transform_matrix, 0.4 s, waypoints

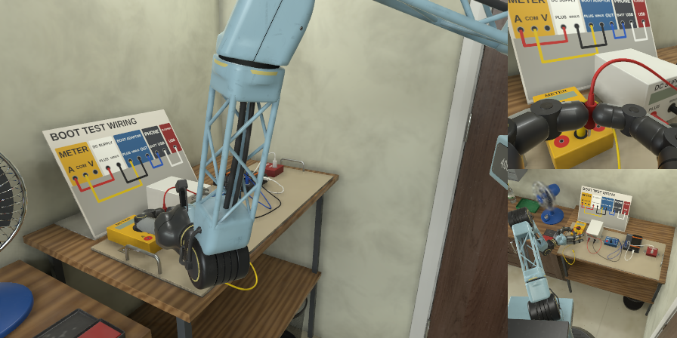R 826 -38 111, 71 -69 -11, -70 -71 -4, 3, tips 0 -16 157, 30 94 176, 0 10 160, -30 94 176. Base. Camera 449 605 452, 24 -92 -32, -97 -26 0
matrix: 0.045 -0.700 0.713 0.826 -0.104 -0.713 -0.693 -0.038 0.994 -0.043 -0.105 0.111; gripper: 0.003; thumb: 0.000 -0.016 0.157; index: 0.030 0.094 0.176; middle: 0.000 0.010 0.160; ring: -0.030 0.094 0.176
base: 0.000 0.000 0.000

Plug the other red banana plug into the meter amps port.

matrix: 0.004 -0.539 0.842 0.865 -0.062 -0.841 -0.538 -0.027 0.998 -0.050 -0.037 0.089; gripper: 0.000; thumb: 0.000 -0.003 0.150; middle: 0.000 -0.012 0.145
